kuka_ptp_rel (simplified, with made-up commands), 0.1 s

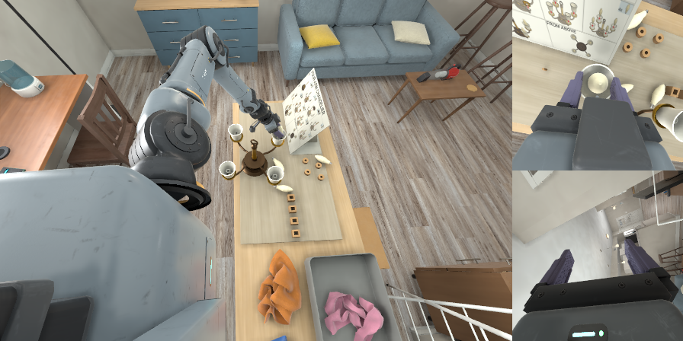R joints -20 138 -18 126 57 -50 26, 579 -395 1560, 98 -5 18, 18 24 -95, 94. L joints 47 86 -114 76 10 7 97, 341 683 996, 55 5 -83, 7 -100 -1, 52. Torso joints 688. Base. Head 85 63. Camera 165 62 1800, 4 44 -89, 100 -9 0

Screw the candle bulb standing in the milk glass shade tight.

L: PTP_REL {A1 2.85, A2 -1.57, A3 2.35, A4 -1.72, A5 -11.91, A6 -0.01, A7 2.95}
